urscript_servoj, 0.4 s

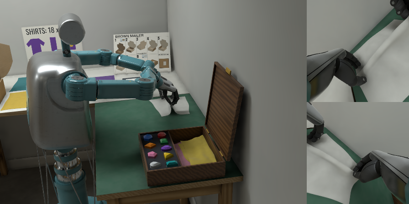R joints 89 9 -92 79 39 -84 91, 611 -21 61, 8 -2 -100, 96 -27 8, 0, tips 16 44 122, 21 56 124, 4 55 123. L joints 86 30 -90 73 58 -48 39, 661 160 18, 1 -1 -100, -97 25 -1, 40, tips 15 -20 124, 21 -74 125, 4 -74 125. Torso joints 269. Base. Camera -118 -1725 899, 31 86 -41, 93 -36 -5
servoj([1.5607, 0.1504, -1.6067, 1.3846, 0.6852, -1.4630, 1.5938]) # right
rq_move(255) # right
set_thumb([0.016, 0.044, 0.122]) # right
set_index([0.021, 0.056, 0.124]) # right
set_middle([0.004, 0.055, 0.123]) # right
servoj([1.4958, 0.5314, -1.5718, 1.2736, 1.0107, -0.8458, 0.6887]) # left
rq_move(150) # left
set_thumb([0.015, -0.020, 0.124]) # left
set_index([0.021, -0.074, 0.125]) # left
set_middle([0.004, -0.074, 0.125]) # left
set_torso([0.269])
set_base([0.000, 0.000, 0.0000])

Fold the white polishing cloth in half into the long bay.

servoj([1.5606, 0.1498, -1.6066, 1.3825, 0.6855, -1.4620, 1.5928]) # right
set_thumb([0.017, 0.056, 0.117]) # right
set_index([0.020, 0.047, 0.120]) # right
set_middle([0.004, 0.054, 0.122]) # right
servoj([1.4879, 0.5279, -1.5724, 1.2650, 1.0065, -0.8372, 0.6878]) # left
rq_move(168) # left
set_thumb([0.016, -0.026, 0.123]) # left
set_index([0.021, -0.070, 0.125]) # left
set_middle([0.004, -0.073, 0.125]) # left
